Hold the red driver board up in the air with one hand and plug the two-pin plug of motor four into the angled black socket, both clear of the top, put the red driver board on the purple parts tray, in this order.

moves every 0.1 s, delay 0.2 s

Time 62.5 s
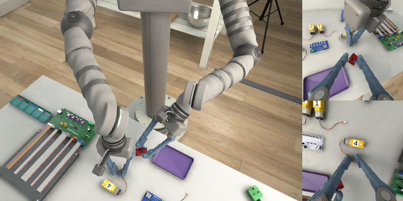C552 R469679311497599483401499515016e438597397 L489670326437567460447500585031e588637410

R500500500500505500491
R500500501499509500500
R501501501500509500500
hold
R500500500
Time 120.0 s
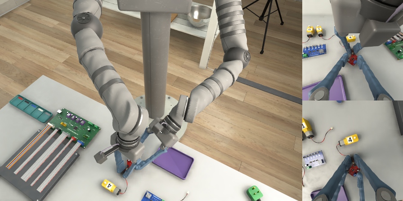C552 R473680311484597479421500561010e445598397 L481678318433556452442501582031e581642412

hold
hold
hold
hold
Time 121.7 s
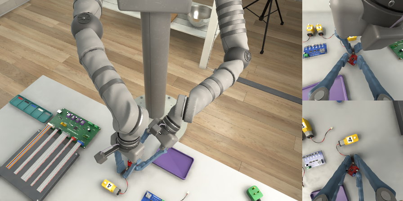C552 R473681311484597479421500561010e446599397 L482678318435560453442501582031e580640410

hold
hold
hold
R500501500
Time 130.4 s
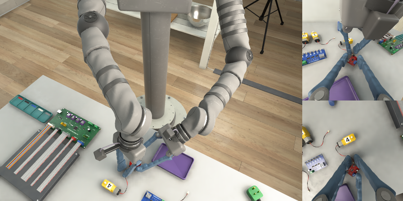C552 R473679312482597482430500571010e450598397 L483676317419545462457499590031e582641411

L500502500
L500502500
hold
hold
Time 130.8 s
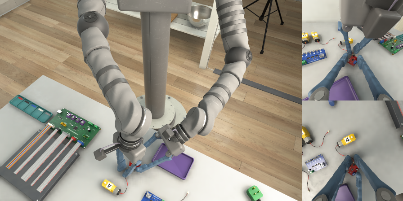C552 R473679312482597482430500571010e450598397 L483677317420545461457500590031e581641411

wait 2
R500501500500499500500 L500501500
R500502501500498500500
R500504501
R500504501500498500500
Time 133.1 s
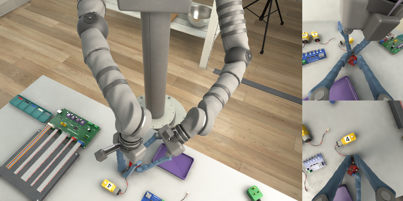C552 R473681312482597481428500570010e450599398 L483677317420545461457500590031e581641411

hold
R500501500500500500494
hold
hold
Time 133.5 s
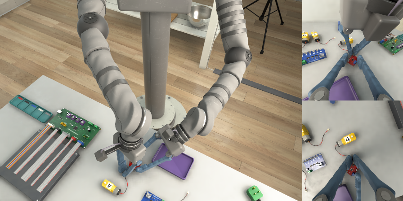C552 R473680312482597481428500570001e450598397 L483677317420545461457500590031e581641411

hold
hold
hold
hold
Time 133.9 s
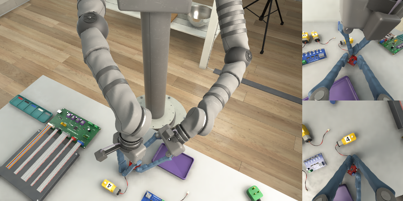C552 R473680312482597481428500569000e450598397 L483677317420545461457500590031e581641411

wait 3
L500499500
hold
L500498501
L499499501
L499501501
R500503500500501500510
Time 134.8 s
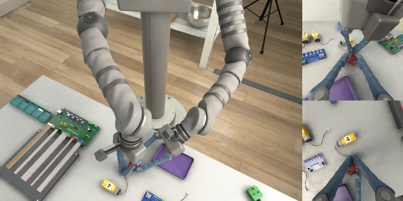C552 R473680312482597481428500569000e450598397 L483677317420545461457500590031e582641411

R500502500500501500504 L500502501
R500501500
R500500500 L500501500
hold
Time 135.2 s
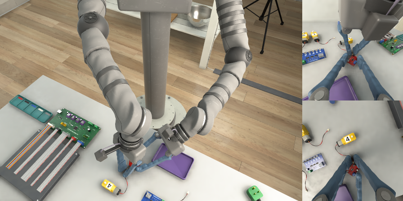C552 R474680312482597482429500570016e451598398 L483677317420545461457500590031e582641412

hold
hold
hold
hold
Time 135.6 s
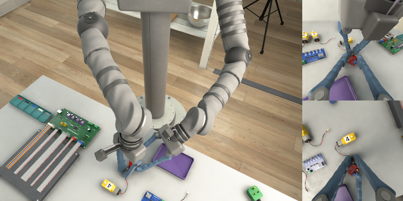C552 R474680312482597482429500570010e450598397 L483677317419545461457500590031e581641412

L501500500
hold
hold
hold
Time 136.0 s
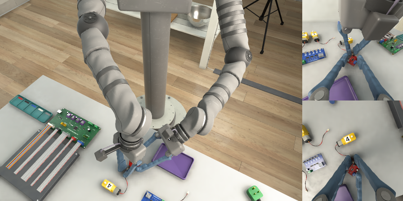C552 R473680312482597482429500570010e450598397 L483677317420545461457500590031e582641412

hold
hold
hold
hold
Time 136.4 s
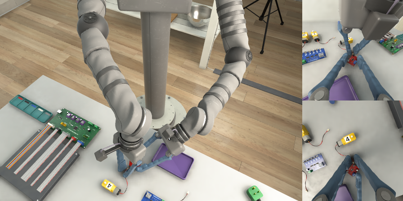C552 R473680312482597481429500570010e450598397 L483677317420545461457500590031e582641412

hold
hold
hold
L500501501
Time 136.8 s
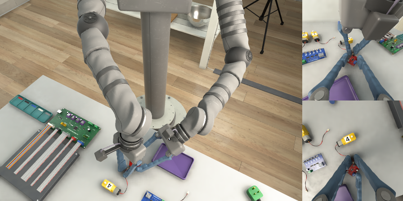C552 R474680312482597482429500570010e450598397 L483677317420545461457500590031e582641412

R500501500
hold
hold
hold
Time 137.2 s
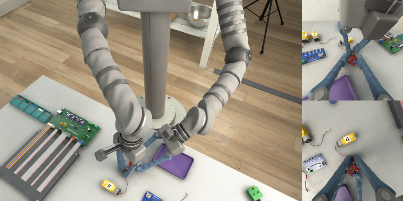C552 R473681312482597481429500570010e450598397 L483678318420545461457500590031e582641412

L500501499
hold
hold
hold
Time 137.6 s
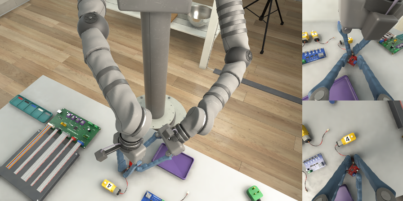C552 R474681312482597482429500570010e450598398 L483678317420545461457500590031e582641412

hold
R499500500
hold
hold
R500501499
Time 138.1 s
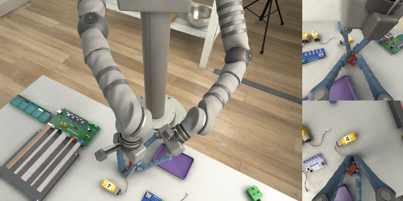C552 R473681312482597482429500570010e450598398 L483678317420545461457500590031e582641412

hold
R500501500
hold
hold
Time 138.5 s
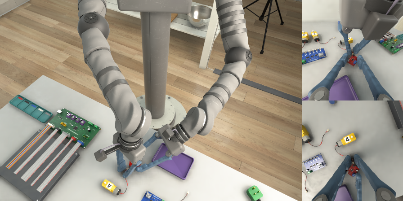C552 R473681312482597482429500570010e451599398 L483678317420545461457500590031e582641412

hold
R500501500500500500503
R500501500500500500503
R500501500500500500497
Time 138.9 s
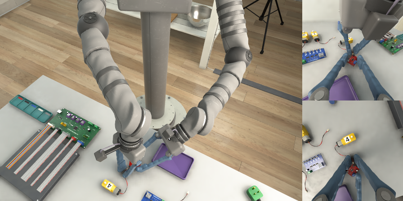C552 R473681312482597481429500570010e450599398 L483678317420545461457500590031e582641412

hold
R500502500500500500496
R500502500500500500488
R500501500
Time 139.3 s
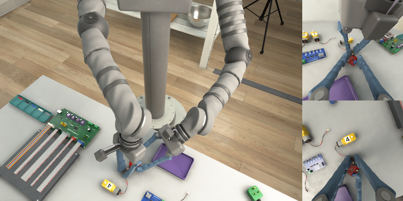C552 R473681312482597482429500570006e450598398 L483678317420545461457500590031e582641412

hold
hold
hold
hold
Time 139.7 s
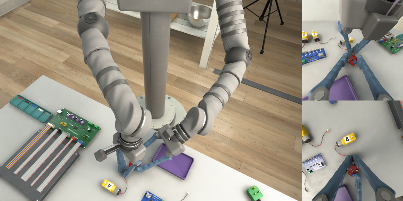C552 R473681312482597481429500570004e450599398 L483678317419545461457500590031e582641412

hold
hold
hold
hold
R500502501500500500510
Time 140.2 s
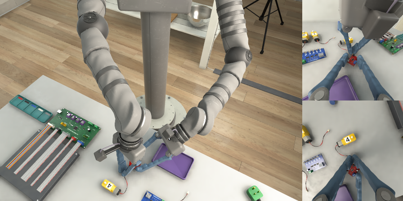C552 R473680312482597481429501570000e450598397 L483678317419545461457500590031e582641412

R500501501500500500504
hold
hold
R500500500
hold
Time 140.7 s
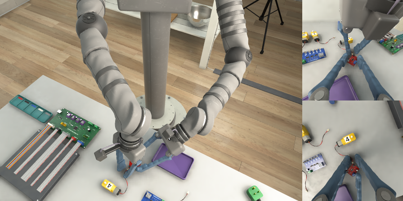C552 R473680312482597481429501570016e449598397 L483678317420545461457500590031e582641412

hold
hold
hold
hold
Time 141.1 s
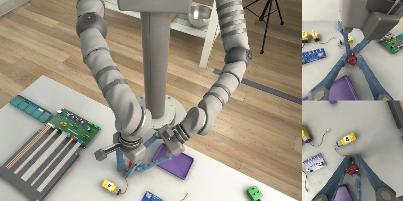C552 R473680312482597481429501570010e449598397 L483678317420545461457500590031e582641412

hold
R501500500
R501500499
R501501499
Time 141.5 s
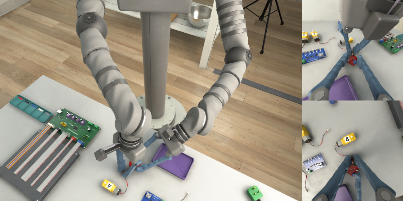C552 R473680312482597481429501570010e449598397 L483678317420545461457500590031e582641412

hold
R501502500
hold
hold
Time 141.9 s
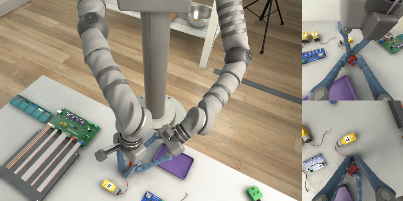C552 R474681312482597481429501570010e450599398 L483678317420545461457500590031e582641412

hold
R500501500
hold
L501499500501500498500
L501498500501500497500
L500496499502500496500
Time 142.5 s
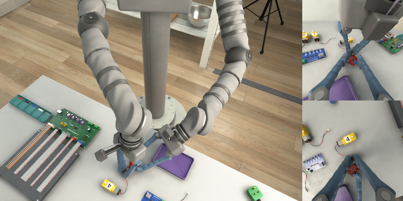C552 R474681312482597481429500570010e450599398 L483678317420545461457500590031e582641412

L498496499502500496500
L498497498502500496500
L499500499
L500502499
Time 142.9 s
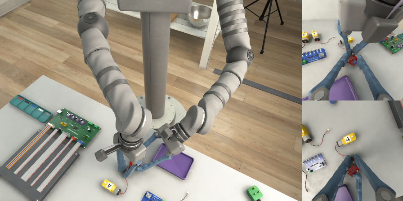C552 R474681312482597481429500570010e450599398 L483677317422549462456500590031e582639409

L500503499
hold
hold
L500500500
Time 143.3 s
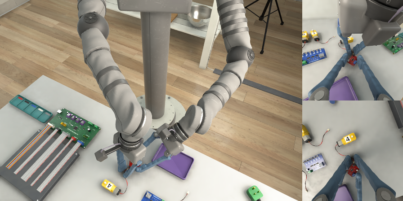C552 R474681312482597481429500570010e450599398 L483677317423551463457500590031e582638409

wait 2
R500500500
R499500500
R499499501
R498500501
hold
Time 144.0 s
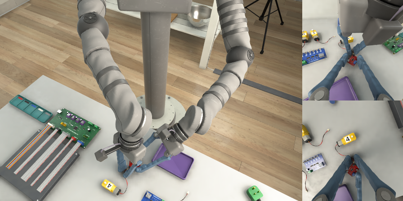C552 R474681312482597481429501570010e450598397 L483677317423551463457500590031e582638409

R499501500
hold
R500501500
hold
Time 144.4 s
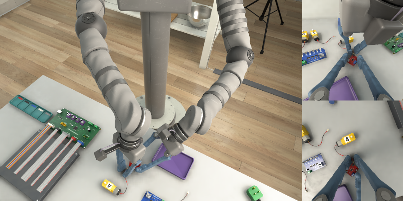C552 R473681312482597481429501570010e449598397 L483677317423551463457500590031e582638409

hold
R499500500501496500500 L501499501
R498500501501491500500 L502498502
R495500501501484499500 L503497503
R493499500502478499500 L503497504
R492500499502475498500 L503498503
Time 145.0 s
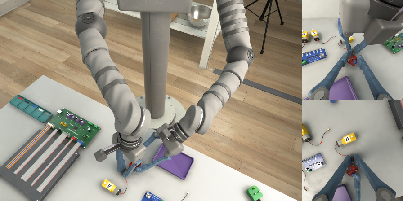C552 R473681312483597481425500566010e445598397 L483677317423551463456500590031e583638409

R493500499503473498500
R493500498503473498500
R493500498503474499500
R495498497503479499500
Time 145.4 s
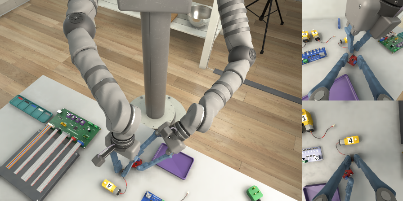C552 R470681312491597480409500541010e437598397 L484676318423551463457500590031e584638410

R498497497502485499500
R500495498
R502496499
R501497499
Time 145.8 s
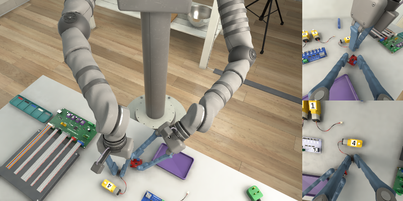C552 R469680311496598481402500518010e436597397 L484676318423551463457500590031e584638410

hold
hold
hold
hold
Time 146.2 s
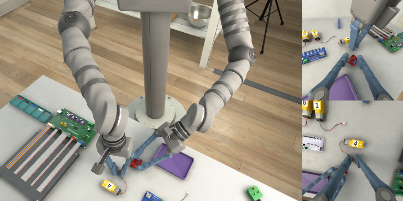C552 R469679311497598481401500517010e436597397 L484676318423551463457500590031e584638410

hold
hold
R500500500500503500500 L497501501500496500500
R500500500500507500500 L493501503500492500500
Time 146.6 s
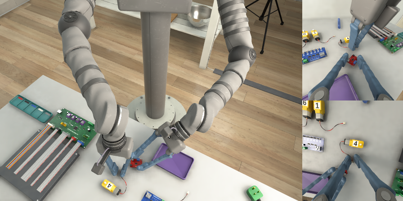C552 R469679311497598481402500517010e436597397 L484676318423551463457500590031e584638410

R501501500500511500500 L487502506500486500500
R501502500500514500500 L484501507500482500500
R501503500500511500500 L484500506500481500500
R501502500500507500500 L487499504499484500500
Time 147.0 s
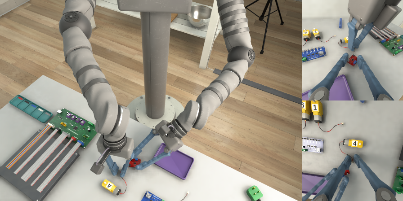C552 R469679311496598482403500524010e437597397 L482677319426551457450500587031e583640411

R501502500500503500500 L493499502499490500500
hold
L500500499500498500500
hold
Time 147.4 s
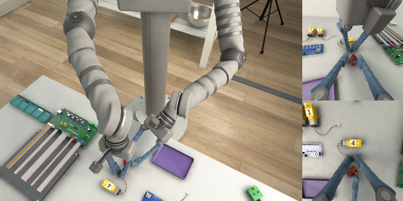C552 R470680311494598482406500534010e440598397 L477677321435551443434500575031e578647417

hold
L500500500
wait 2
L500499498
L500499495
L499499494
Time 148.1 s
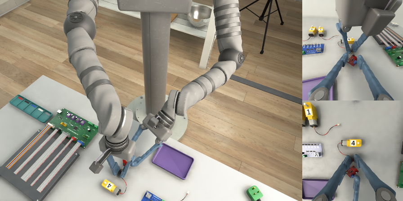C552 R470680311494598482406500534010e440598397 L477677321436551443434500575031e578647417

L499500494
L499501497
L499502498
hold
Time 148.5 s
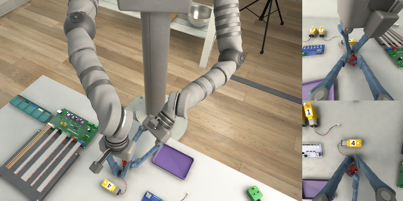C552 R470680311494598482406500534010e440598397 L477676319436551443434500575031e577647416

L500503500
hold
hold
hold
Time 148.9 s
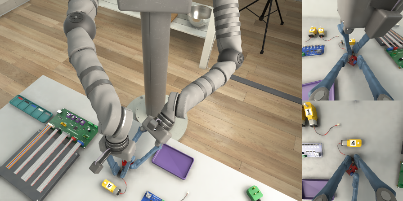C552 R470680311494598482406500534010e440598397 L477677318436551443434500575031e576647416

hold
L500499500
L500497500
hold
L499498499
hold
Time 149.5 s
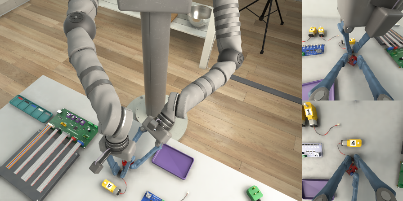C552 R470680311494598482406500534010e440598397 L477677319436551443434500575031e577647416

hold
L500501500
hold
hold
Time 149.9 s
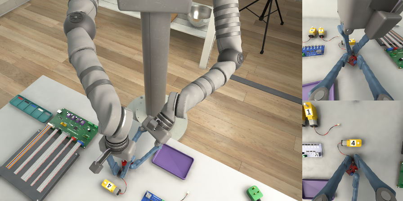C552 R470680311494598482406500534010e440598397 L477677318436551443434500575031e576647416

hold
L500500500
hold
hold
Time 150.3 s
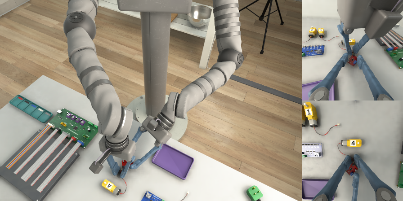C552 R470680311494598482406500534010e440598397 L477677318436551443434500575031e576647416

hold
hold
hold
hold
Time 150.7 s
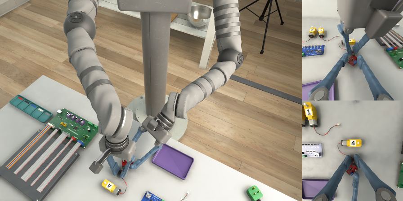C552 R470680311494598482406500534010e440598397 L477677318436551443434500575031e576647416

hold
hold
L500501500
hold
